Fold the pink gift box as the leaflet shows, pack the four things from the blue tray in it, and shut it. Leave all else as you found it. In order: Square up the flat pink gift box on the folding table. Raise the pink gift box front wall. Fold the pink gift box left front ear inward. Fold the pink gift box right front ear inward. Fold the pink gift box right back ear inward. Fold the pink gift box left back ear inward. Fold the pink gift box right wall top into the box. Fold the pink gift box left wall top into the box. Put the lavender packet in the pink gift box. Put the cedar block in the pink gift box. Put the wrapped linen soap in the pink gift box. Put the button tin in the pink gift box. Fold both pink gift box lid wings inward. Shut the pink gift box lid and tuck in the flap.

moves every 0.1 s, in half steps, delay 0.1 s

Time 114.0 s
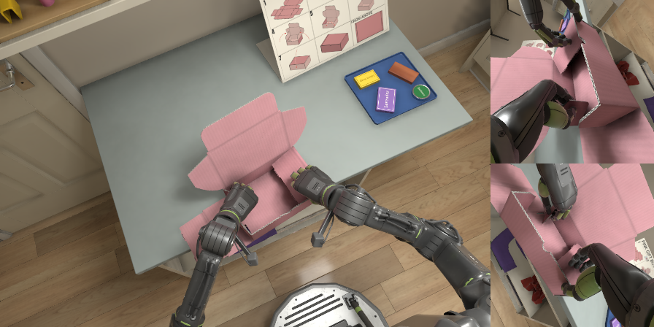C567 R522734325508597522421493561039t516520624i521572625m504576625r487572622l473573610e600733292 L477744322473589536430508429000t515451619i519440625m504443624r488447621l472444609e445724223

Rt499502500i500501500m500498500
R506506506t499501500i500502500
R510508510496502504500t499501500m500499500
R515510513492502506500t499501500
R516514511492504504500t499500500i500501500
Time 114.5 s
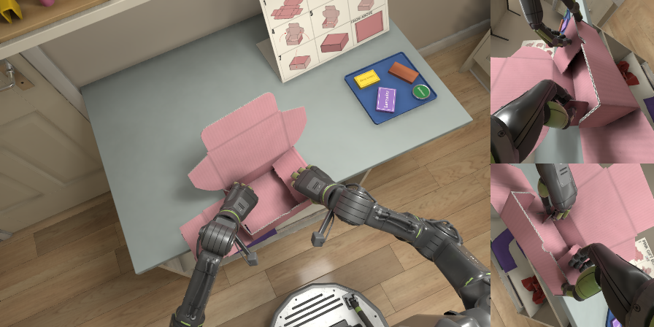C567 R523734325506598521421492560040t516519624i521574625m505575625r488572621l473572610e601733291 L477744322474589536430508429000t515451619i519440625m504443624r488447621l472444609e445724223

R512518511
R510524508t500501500m499499500r499496500l500499500
R508526508496504500500i500499500
R508526506
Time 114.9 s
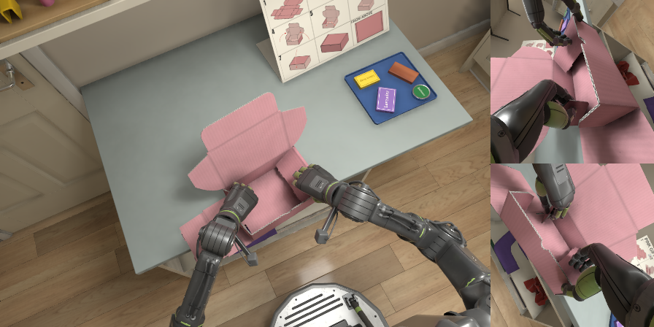C567 R524736326505598519421492561041t515519624i521575625m504574625r488573621l473572610e602734290 L477744322473589536430508429000t515451619i519440625m504443624r488447621l472444609e445724223

R508524506
R508526506
R508528508
R508528508
